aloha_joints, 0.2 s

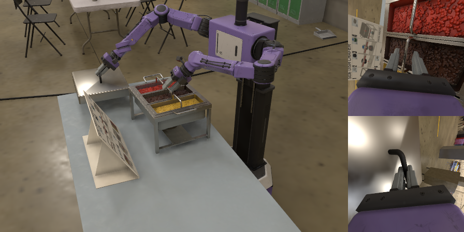R joints 118 60 41 85 47 39 -33, 684 -476 188, 72 -23 -65, 62 -19 76, 11. L joints 96 39 84 115 48 62 -37, 530 -2 235, 51 -44 -74, -77 14 -62, 36. Torso joints 734. Base. Camera 1472 1359 1092, -50 -69 -52, -81 59 -2
[1.680, 0.685, 1.461, 2.013, 0.837, 1.075, -0.654, 0.38, 2.053, 1.043, 0.718, 1.485, 0.824, 0.682, -0.568, 0.12, 0.734, 0.000, 0.000, 0.000]

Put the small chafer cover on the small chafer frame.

[1.721, 0.766, 1.480, 2.082, 0.888, 1.100, -0.694, 0.38, 2.213, 1.050, 0.740, 1.566, 0.900, 0.842, -0.718, 0.00, 0.734, 0.000, 0.000, 0.000]
